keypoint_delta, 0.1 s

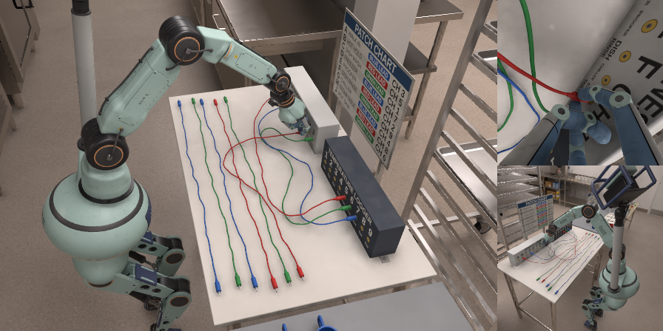R 191 978 1225, 41 90 12, 87 -43 24, 18, tips 0 28 100, 11 -1 142, -10 -2 141. Base. Camera 1037, 0 68 73, 100 0 0

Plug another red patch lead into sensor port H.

R504500501513494504487506496i484500491m516501492
